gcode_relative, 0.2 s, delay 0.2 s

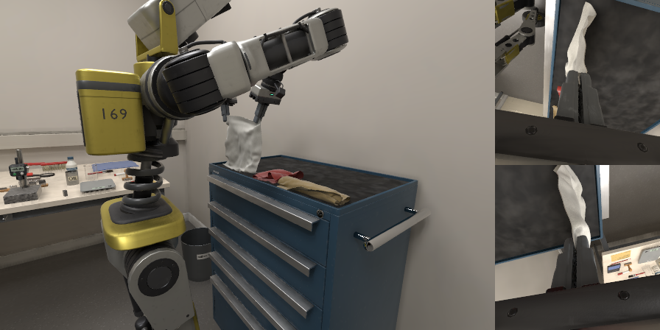R 414 92 605, -8 43 -90, -100 -5 7, 2. L 408 322 606, -7 -31 -95, 100 0 -7, 2. Base. Camera -117 -626 614, 55 81 -20, 83 -56 0

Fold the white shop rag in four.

T1 G91 G1 X13.5 Y1.1 Z-13.6 A0.0 B0.0 C0.0 S2.9
T2 G91 G1 X14.0 Y1.0 Z-12.4 A0.0 B0.0 C0.0 S3.0
